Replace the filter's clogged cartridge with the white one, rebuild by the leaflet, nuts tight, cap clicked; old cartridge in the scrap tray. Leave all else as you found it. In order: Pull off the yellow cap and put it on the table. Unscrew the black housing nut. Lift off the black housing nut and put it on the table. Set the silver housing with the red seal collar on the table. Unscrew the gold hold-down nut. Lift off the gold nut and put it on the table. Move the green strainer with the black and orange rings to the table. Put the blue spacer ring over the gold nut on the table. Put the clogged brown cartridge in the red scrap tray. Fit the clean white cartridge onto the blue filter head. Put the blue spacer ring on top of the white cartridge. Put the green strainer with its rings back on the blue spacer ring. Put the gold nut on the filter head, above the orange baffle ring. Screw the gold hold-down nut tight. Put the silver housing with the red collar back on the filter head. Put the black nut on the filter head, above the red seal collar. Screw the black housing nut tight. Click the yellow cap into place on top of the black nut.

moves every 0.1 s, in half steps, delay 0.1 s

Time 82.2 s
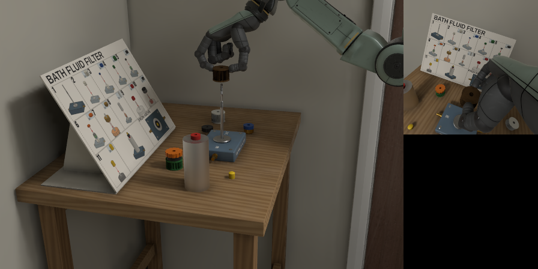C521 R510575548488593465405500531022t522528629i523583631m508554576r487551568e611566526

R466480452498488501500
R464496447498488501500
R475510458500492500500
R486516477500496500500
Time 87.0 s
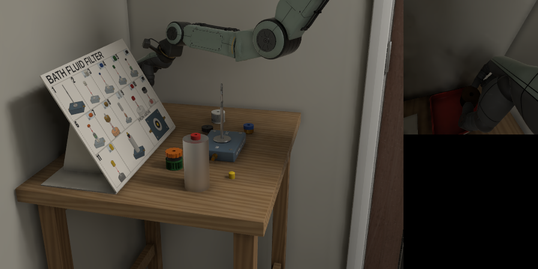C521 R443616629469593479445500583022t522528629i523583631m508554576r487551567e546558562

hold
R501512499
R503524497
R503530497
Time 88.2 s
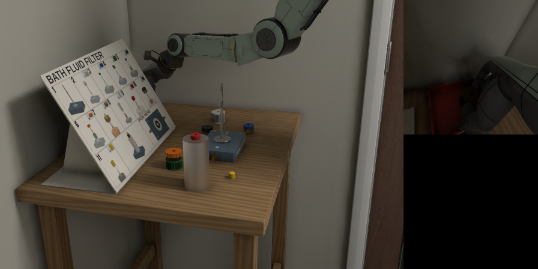C521 R444624629469593480445500584025t523526629i522586631m508554576r487551567e546558562

Rt499496500i499504499m500498508r500497507
R500498500t500500499i500501500m500498509r500497508
R501482499t500500501i500501502m500500507r500499507
R504464499m500501505r500500505
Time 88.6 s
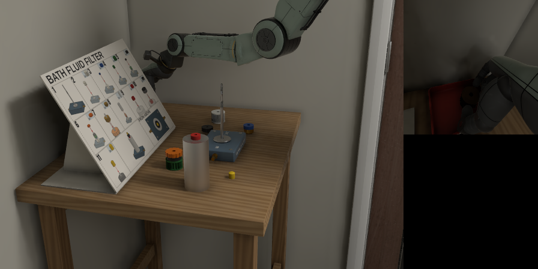C521 R444624629469593480445500584029t522522629i522590630m508551585r487548575e546558562

R517458492m500501504
R535458488r500500502
R558464478
R577470471500498500500
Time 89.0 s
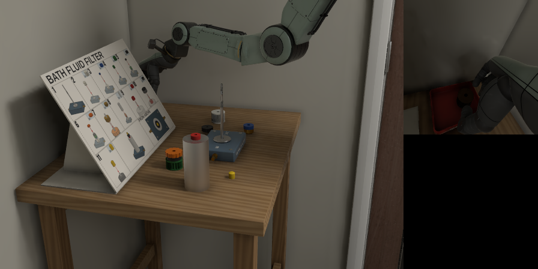C521 R449614627469593480445499584031t522521630i522591632m508553589r487548579e550561559

R588480466
R591486467
R590492465
R591496467
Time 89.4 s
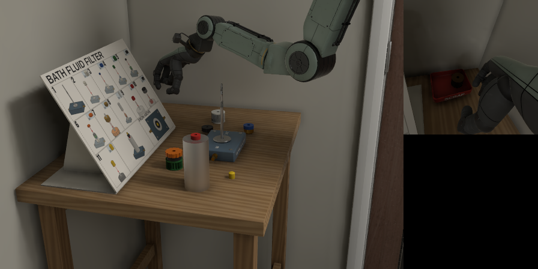C521 R469610620469593481445499584031t522521630i522591632m508553590r487548579e565570549

R592502465
R592506465
R592512465
R590516465
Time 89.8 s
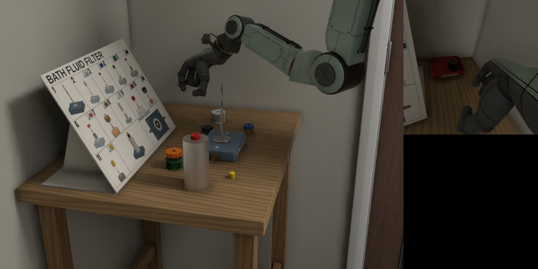C521 R489610612469593481445499583031t522521630i522591632m508553590r487548579e580574537

R582526469
R571532474499498499500
R546536483
R525532491
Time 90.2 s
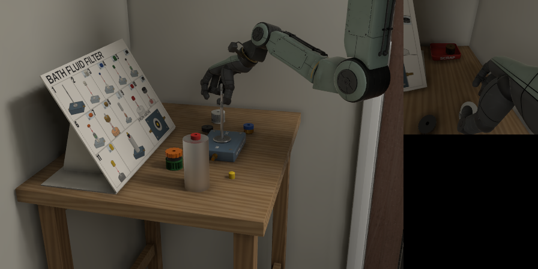C521 R506616605469593480444499583031t522521630i522591632m508553590r487548579e590576524

R510520496
hold
hold
R500500500
R500502500
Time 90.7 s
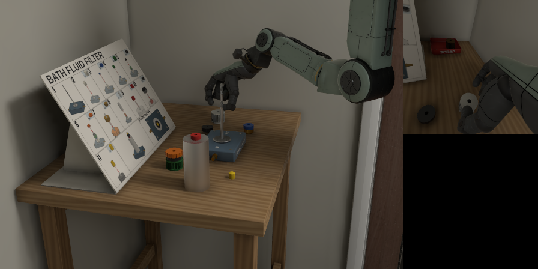C521 R508619605469593480444500583031t522521630i522591632m508553590r487548579e592575521

R501516499
R503530497
R503530497
R500520500t500502498i500498498
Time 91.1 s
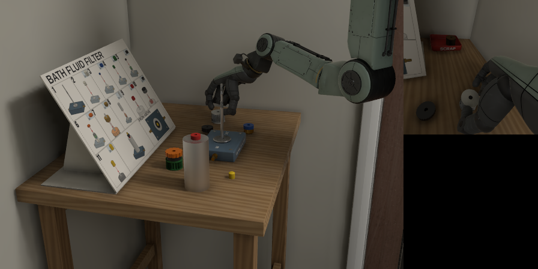C521 R508624604470593479444500583031t522521630i522591632m508553590r487548579e592575521

R500510500t501505498i501495498
R500504500t501509499i501492499
R500504500t500510500i501490500
Ri500495500
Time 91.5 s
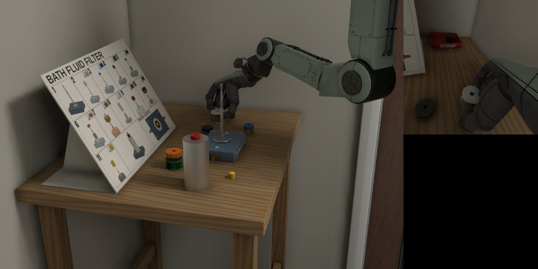C521 R508626604469593480444500583022t522528629i523585631m508553590r487548579e592575520

Rt499496500i500499499
Rt500498500i501497498m500500497r500500497
Rt500501499i501495497m500500496r500500496
hold
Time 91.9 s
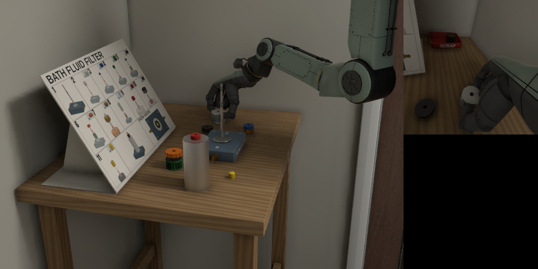C521 R508626604469593480444500583023t522526629i523583630m508553588r487549578e592575521

R499498499t501507498i501494499m500500496r500500497
R499486499m500500496r500500497
R496470498m500500496r500500497
R486450494m500500496r500501497
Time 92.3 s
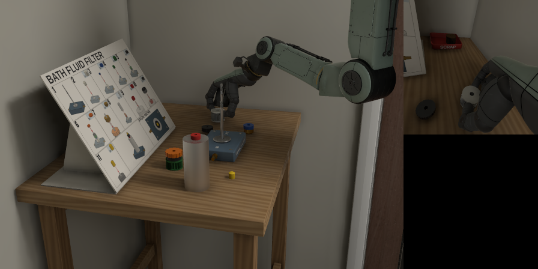C521 R508624604469593480444500583021t522527629i523583630m508553583r487549573e592575520

R475434487500498500500m500500496r500501497
R464422481500496500500
R456416478m500501497r500501497
R452414476499496501500
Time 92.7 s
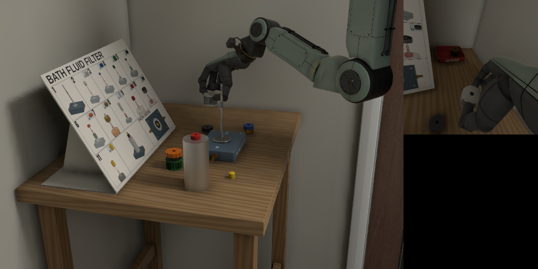C521 R502609601470593480443499582021t522528629i523583630m508553578r487550570e591576522

R450414475499496501500
R449416473497496500500m500500499r500502499
R446416473500496500500
R443418473500496500500
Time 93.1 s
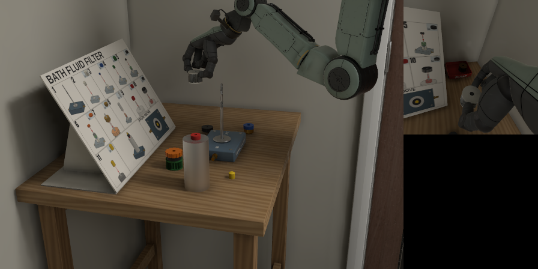C521 R491589595470593479441500581021t522528629i523583630m508554576r487552568e585575529

R445424472497496500500
R450436475497496500500
R457450479499496501500
R470472484
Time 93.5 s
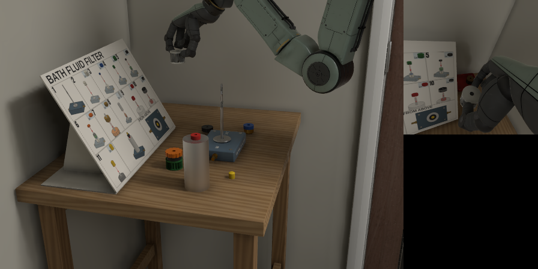C521 R479574589471593478439500579021t522528629i523583630m508554576r487552568e574574537

R482494489500498500500
R492502497500498500500
R497500500
hold
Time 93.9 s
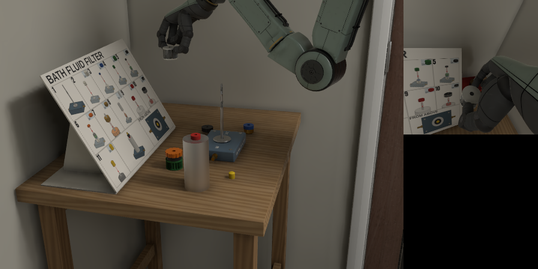C521 R476572587471593477438500579021t522528629i523583630m508554576r487552568e570573539

hold
B498500500
B490500500
B479500500
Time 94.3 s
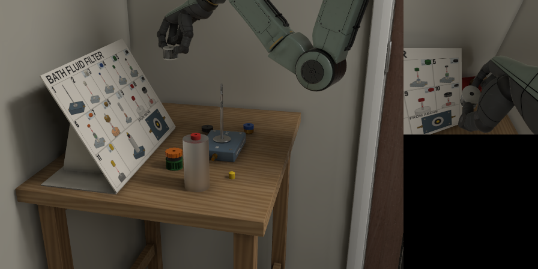C521 R476572587471593477438500579021t522528629i523583630m508554576r487552568e570573539

B468500501
B460500502
B453500502
B447500501
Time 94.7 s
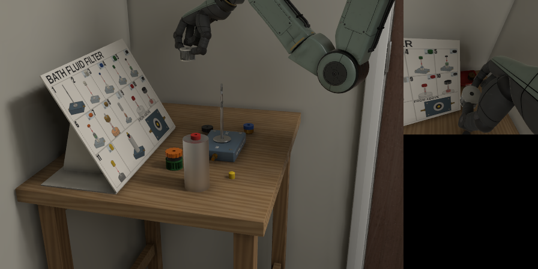C521 R490572581471593477438500579021t522528629i523583630m508554576r487552568e582573534

B444500501
B444500501
B445500500
B449500500
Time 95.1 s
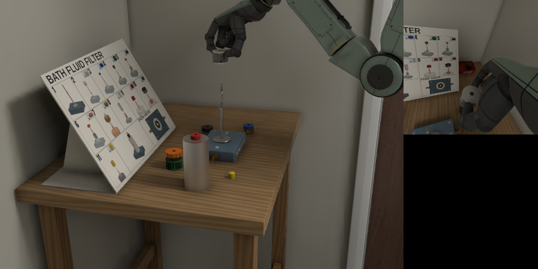C521 R513572571471593477438500578021t522528629i523583630m508554576r487552568e604573524

B455500500
B463500500
B472500500
B482500500
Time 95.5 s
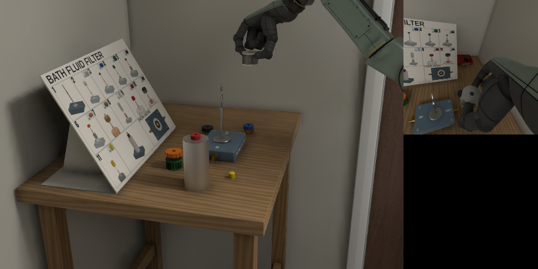C521 R531572563471593477438500579021t522528629i523583630m508554576r487552568e623573516

B492500500
hold
hold
hold
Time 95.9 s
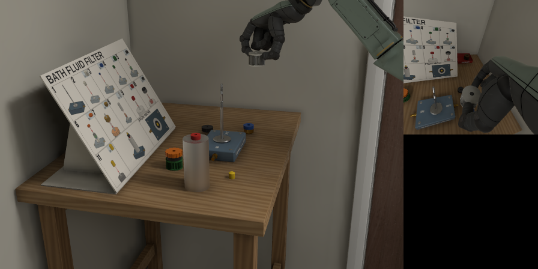C521 R533572562471593477438500578021t522528629i523583630m508554576r487552568e628573514

hold
hold
R499484499
R493472498500496500500
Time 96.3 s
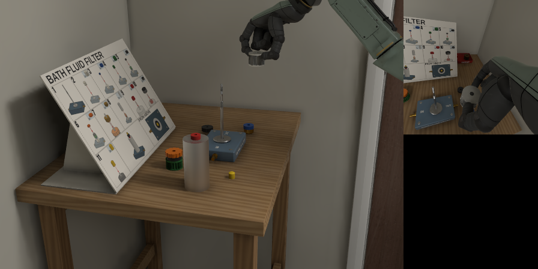C521 R533572562471593477438500578021t522528629i523583630m508554576r487552568e627573514

R486474494500490500500
R478482487500484500500
R469490480500476500500
R459496475500472500500t502505498
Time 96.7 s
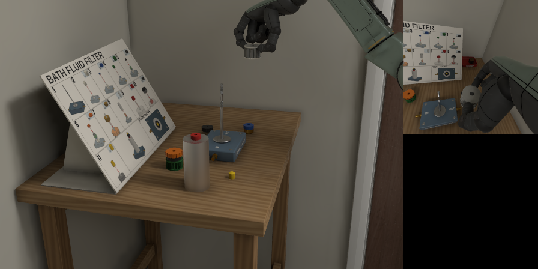C521 R529567560473593475431500572021t522528629i523583630m508554576r487552568e623571517

R453504475500468500500
R451512472500466500500
R452518470499468501500
R456524472499468501500
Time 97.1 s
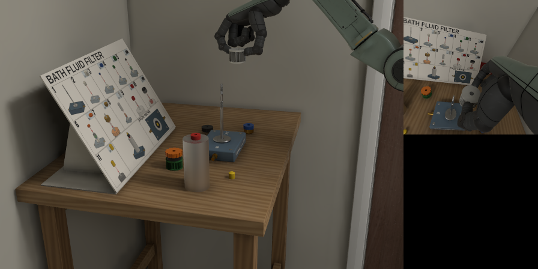C521 R519568554481593469415500553021t524528629i523583630m508554576r487552568e616569521

R460530477499472501500
R467532481499478501500
R479534489500486500500
R490528495501494501500
